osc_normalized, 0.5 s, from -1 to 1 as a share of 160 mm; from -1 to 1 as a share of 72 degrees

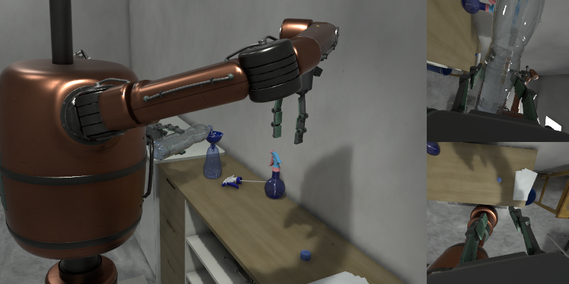R 554 -217 422, 0 1 -100, 34 -94 0, 60. L 449 382 227, 48 -88 0, -6 -3 100, 77. Camera -90 -1162 755, 39 87 -31, 92 -40 2

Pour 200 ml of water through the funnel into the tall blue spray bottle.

[0.000, 0.000, 0.000, 0.000, 0.000, 0.000, 0.13, 0.000, 0.000, 0.000, 0.000, 0.000, 0.000, -0.06]
